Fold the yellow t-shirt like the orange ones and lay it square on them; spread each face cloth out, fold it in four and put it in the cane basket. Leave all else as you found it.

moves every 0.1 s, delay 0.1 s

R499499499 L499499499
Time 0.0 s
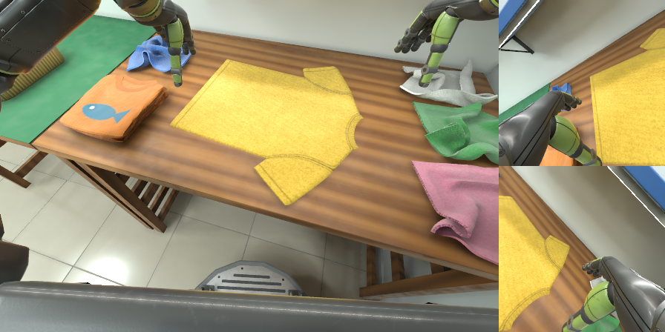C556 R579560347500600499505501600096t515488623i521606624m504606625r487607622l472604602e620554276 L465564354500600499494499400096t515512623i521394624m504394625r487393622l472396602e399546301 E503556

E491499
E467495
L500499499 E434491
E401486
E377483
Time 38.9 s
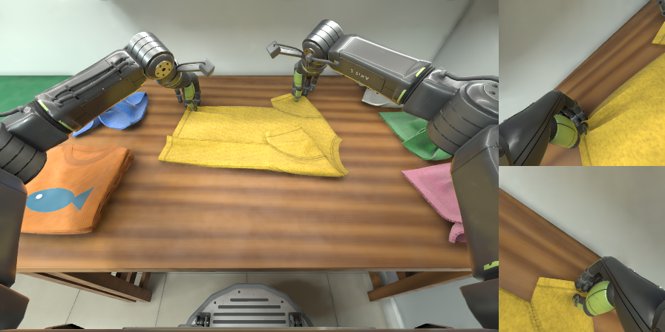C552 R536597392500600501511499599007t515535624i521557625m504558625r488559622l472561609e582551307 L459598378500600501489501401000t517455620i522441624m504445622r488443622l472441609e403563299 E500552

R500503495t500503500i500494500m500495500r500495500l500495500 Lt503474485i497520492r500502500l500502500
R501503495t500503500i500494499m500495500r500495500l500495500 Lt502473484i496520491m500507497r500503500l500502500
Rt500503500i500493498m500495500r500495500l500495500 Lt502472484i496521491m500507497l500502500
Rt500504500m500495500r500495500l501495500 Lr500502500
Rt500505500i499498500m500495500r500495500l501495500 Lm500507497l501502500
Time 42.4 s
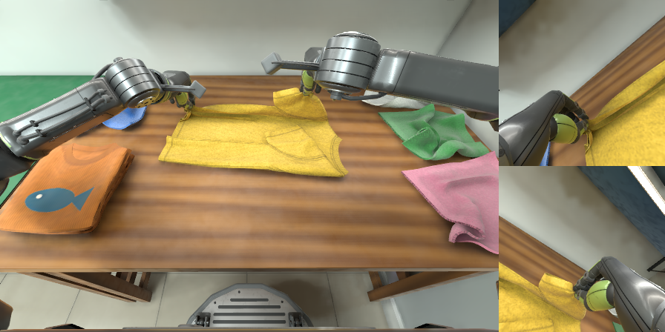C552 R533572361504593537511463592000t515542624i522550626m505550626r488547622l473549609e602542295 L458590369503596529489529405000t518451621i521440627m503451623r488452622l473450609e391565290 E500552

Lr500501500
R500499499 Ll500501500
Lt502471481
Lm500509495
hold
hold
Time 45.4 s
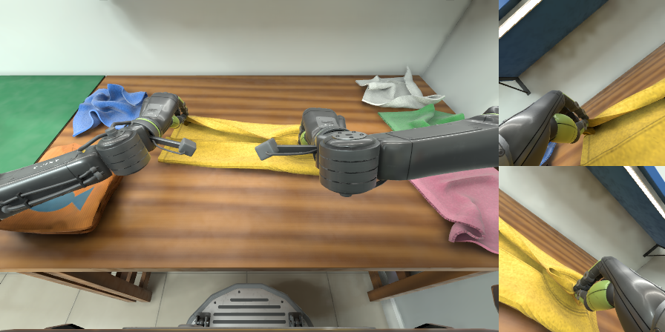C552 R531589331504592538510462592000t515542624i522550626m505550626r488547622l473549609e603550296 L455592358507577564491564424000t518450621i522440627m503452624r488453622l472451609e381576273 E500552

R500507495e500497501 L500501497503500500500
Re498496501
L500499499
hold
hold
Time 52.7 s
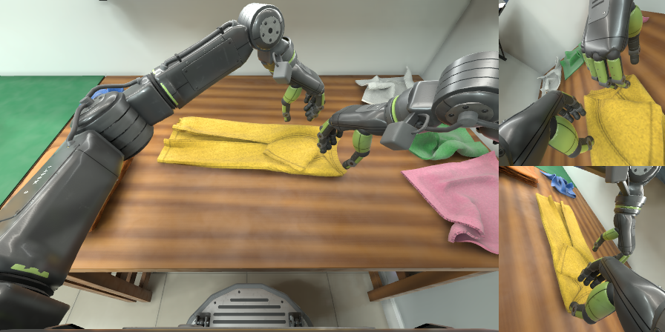C552 R544585321500600500439500579040t515519624i521574625m504575626r487575622l472577610e626551266 L532585352499600504401500488040t515481624i521426625m504426625r487425622l472424609e447558312 E500552

R500506504501493500500 L527506501501510500500e533486496
R500508503500494500500 L524508500501508500500e531490495
R499508502500496500500 L518507500501505500500e525495495
R499507501500497500500 L512506500500503500500e519498496
L505503500500502499500e510499498
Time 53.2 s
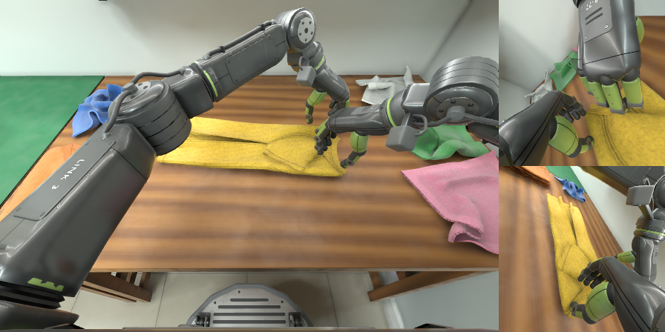C552 R545589323500600499429500571040t515519624i521574625m504575626r487575622l472577610e625552266 L546589353499600505400499506040t515481624i521426625m504426625r487425622l472424609e464552309 E500552

R499500500
L499499499
hold
hold
hold
L498499498
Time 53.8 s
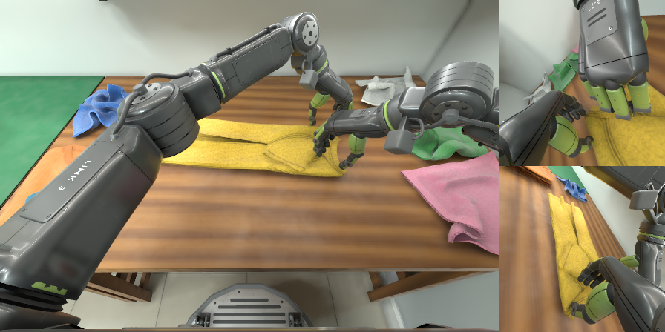C552 R545590323499600500428500570040t515519624i521574625m504575626r487575622l472577610e625553266 L548591353500600505400500508040t515481624i521426625m504426625r487425622l472424609e466552309 E500552

R498498499
L498499499
hold
hold
R499500499
R499502499 L499501498
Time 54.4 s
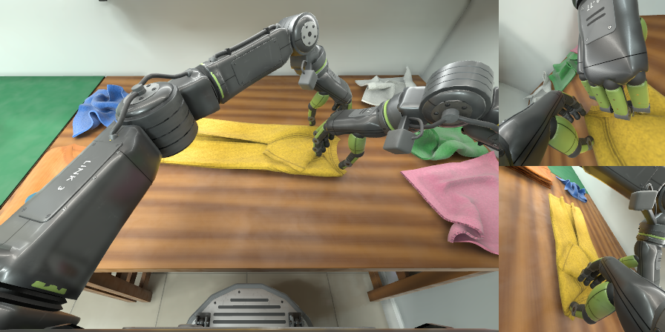C552 R544590323499600500428500570040t515519624i521574625m504575626r487575622l472577610e625553267 L547591353500600505400500508040t515481624i521426625m504426625r487425622l472424609e466552309 E500552

R500505499 L499504497
R500508499 L499508497
R500510499 L499509496
R500510499 L499508496
R500509499 L499507497
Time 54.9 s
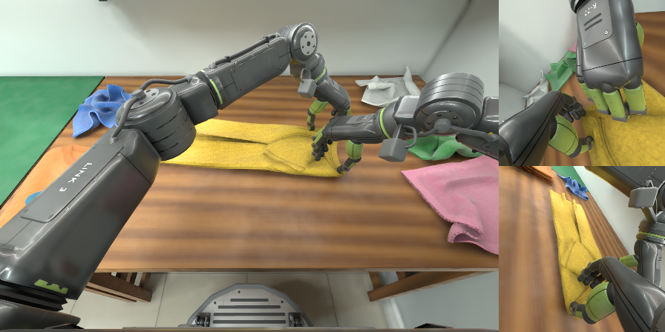C552 R545595323499600499428500570040t515519624i521574625m504575626r487575622l472577610e626554266 L547595352500600505400500508040t515481624i521426625m504426625r487425622l472424609e464554309 E500552

R500507499 L499506497
R500505499 L499505498
R500504499 L499503499
L500503499
Lt501500500
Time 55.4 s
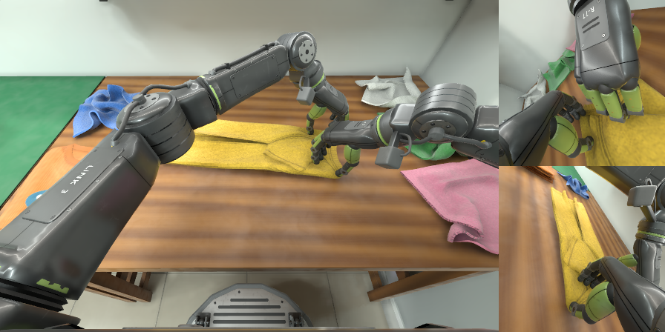C552 R545597324499600500428499570040t515519624i521574625m504574625r487575622l472577610e626555265 L547597352500600505400500508040t514481624i521426625m504426625r487425622l472424609e464557310 E500552

hold
L499502499i500499501
R500502499 Lt502499500
Ri500501501
hold
hold
Lt502499500
Lt503499500i500498500
Rm501501501
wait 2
Ri500501500 L499501499
R499502500t500505500i500494500m500495500r500494500l500496500 Lt501495500i500505500m500505500r500505500l500504500
R498502501 L498502499t500495500
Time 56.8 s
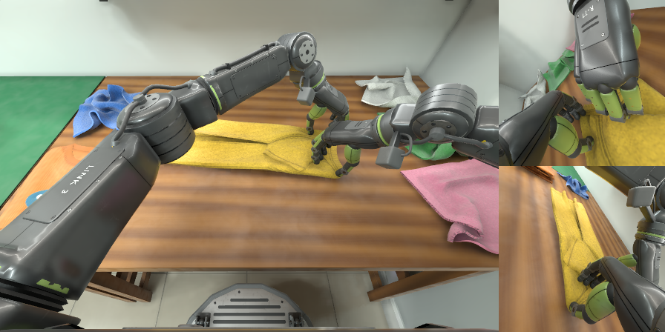C552 R545597324499600500428499570040t515519624i521574626m505574625r487575622l472577610e626555265 L548597352500600505400500508040t515481624i521426626m504426625r487425622l472424609e464557310 E500552

R498502501i500494500m499495500r500494500l500496500 L496502500i500506500m500505500r500505500l500504500
R498502501t500504500i500493499m499495500r500494500l500495500 L495502500t500496500i500506500m500505500r500505500l500505500
R498502501i500493499m500495500r500494500 L496502499t500496500i500506500m500505500r500505500l500505500
R498502501t500504500i500494500m500495500r500494500l500495500 L496502500t500497500i500506500m500505500r500505500l500505500
R498502501t500504500i500495500m500495500r500494500l500495500 L495502500t500496500i500507500m500505500r500505500l500506500
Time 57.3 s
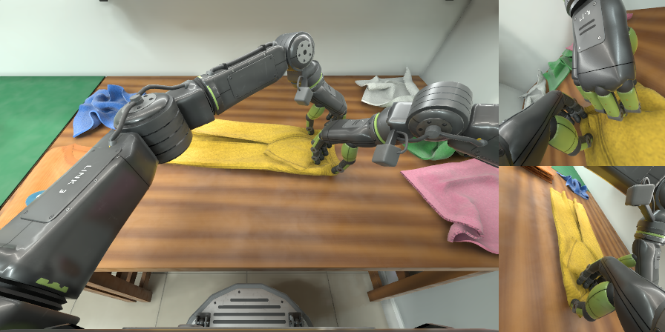C552 R544597325499600500428499570026t515525624i521566625m504567625r487566622l472570610e625555267 L546597351500600505400500508027t515476624i521433626m504434625r487433622l472431610e462557310 E500552

R498502501t500504500i500495500m500495500r500494500l500494500 L495502500t500496500i500507499m500505500r500505500l500506500
R498502501t500504500i500494500m500495500r500494500l500494500 L495502500t500496500i500507499m500505500r500505500l501506500
R498502501t500505500i500495500m500495500r500494500l501494500 L495502500t500496501i500507500m500505500r500505500l501506500
R498502501t500505500i500494500m500495500r500494500l501494500 L495502500t500496500m500505500r500505500l500506500
R498502501t500505500i500494500m500495500r500494499l500494500 L495502500t500496500i500507499m500505499r500506500l500506500
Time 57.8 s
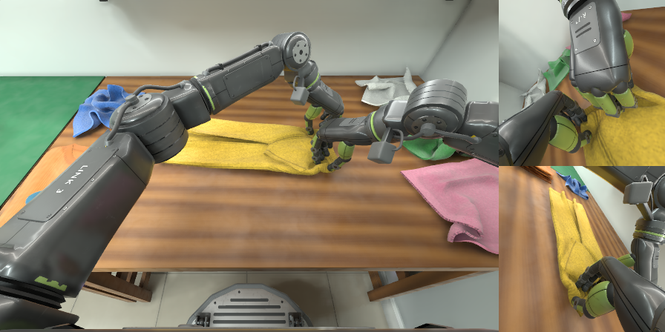C552 R543597326499600500428499570014t515530624i521559626m504560625r487556622l472561610e625556268 L545597352500600505400500508013t515470624i521441626m504441626r487441622l473440610e461557310 E500552

R498502501t500506500i500493500m500495500r500494499l500494500 Lt500494500i500509499m500506500r500506500l500506500
Rt500506500i500493499m500495500r500494500l500494500 Lm500505500r500506500l500506500
Rt500507500i500492498m500495500l500494499 Lt500494500i500503499m500505500r500506500l500506499
Rt500508499m500495500 Lt500498500m500506500r500505500
Rt500509499m500494499 Lt501489497i499508498m500503499
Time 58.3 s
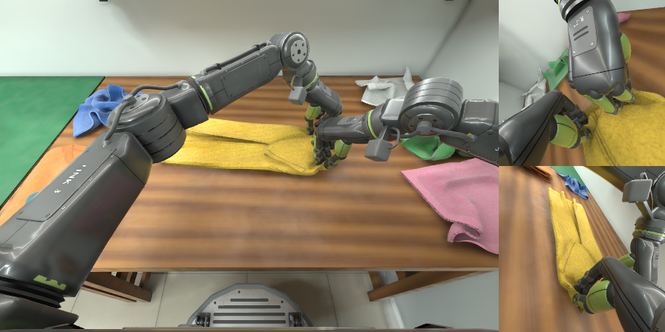C552 R542597327499600500428499570002t515535625i522552626m504553626r487547622l472551610e624556270 L544597352501600505400500508004t515466625i521446626m504448626r487450622l472449609e460557310 E500552

Rt501512497i499494498m500497499 Lt503473490i498518494m501507496
Rt503528489i498486494m501494497 L498502500t505460480i497525489m501510493
Rt506541478i497478489m501490494 Lt506456476i497527487m501512493
Rt507544474i495475487m501489494 Lm501513493
Rt508540476
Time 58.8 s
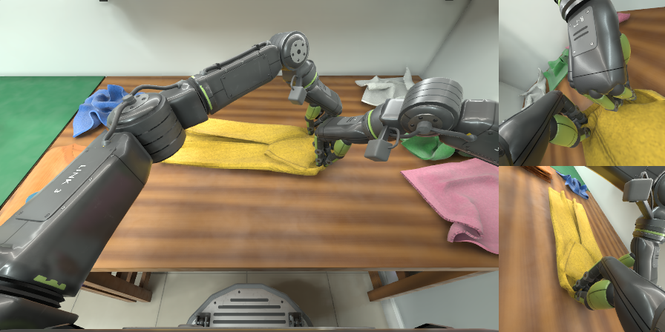C552 R542597327499600500428500570000t513542624i524549625m504549625r487547622l472549609e624556270 L544597352500600505400500508001t514464625i522448626m503449626r487453622l472451609e460557310 E500552

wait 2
Rm502489494 Lt507456476
R499500499 L498500500
R498495499500500498500 L497495500500500498500i496526487
R497489499500500497500t509539476 L496489501500500496500e492496502
R495483499499500497500 L495483501499500493500e487489503
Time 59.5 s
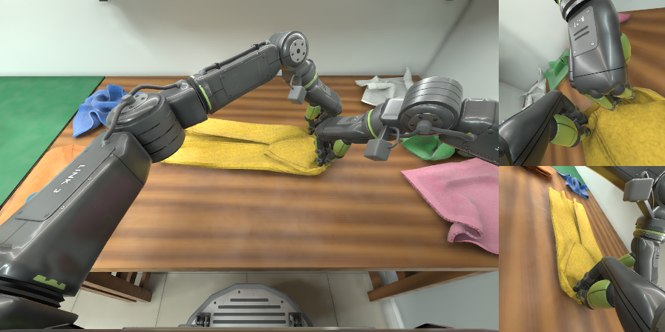C552 R542597326500600500428500570000t511544624i522548625m502548625r487547622l472549609e623555270 L543596352501600505400501508000t514464625i522449626m502449626r487453622l472451609e459557310 E500552

R492478498499500497500 L493479500499500492500e484490503
R490478499500501496500 L491478500499500491500e481494502
R489479500500500496500t509539477 L489479500499500491500e481498502
R487480500500500496500 L487480501500500491500e479501501
R485482500500500496500 L485482500500500491500
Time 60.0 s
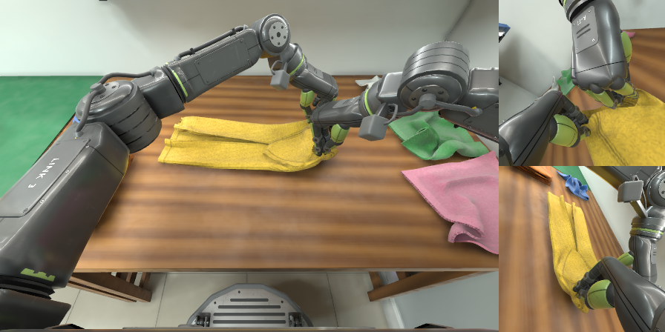C552 R538585326507600499429506570000t511545623i522548625m502549625r487547622l472549609e618550279 L540585352517598504402517507000t514464625i522449626m502448626r487453622l472451609e447553312 E500552

R484482500500500497500 L484482500499500491500
R484483500499500497500 L484483500499500491500
R484483500499500496500 L484483500499500491500
R483483500500500496500 L483484501499500492500
R483484501500500497500 L483485501499500492500
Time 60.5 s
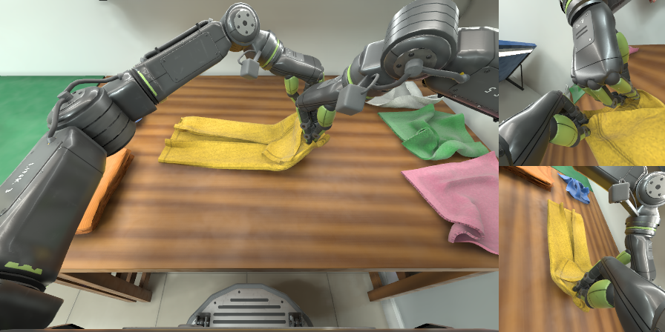C552 R531577327513599498429511570000t511545623i522548625m502549625r487547622l472549609e611545287 L533577353532595503405532507000t514464625i522449626m502448626r487453622l472451609e438556311 E500552

R482485501500500497500 L483485501500500492500
R482485501500500497500 L482486501500500493500
R482486501500500497500 L482486501499500493500
R483488501500500498500 L484488500499501494500m503514492
R486491501500500498500 L486491500500501495500
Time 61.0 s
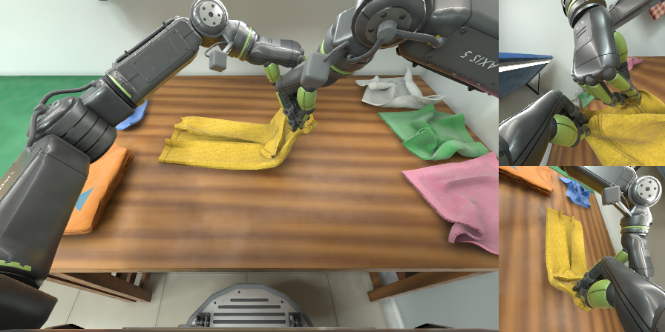C552 R522569328519598498430515570000t511545623i522548625m502549625r487547622l472549609e601538295 L524569354545589502411545506000t514464625i522449626m502448626r487453622l472451609e429560310 E500552

R490493500 L490493500500500497500
R494495499 L494495500500500498500
L498498499500500499500
hold
L500499499
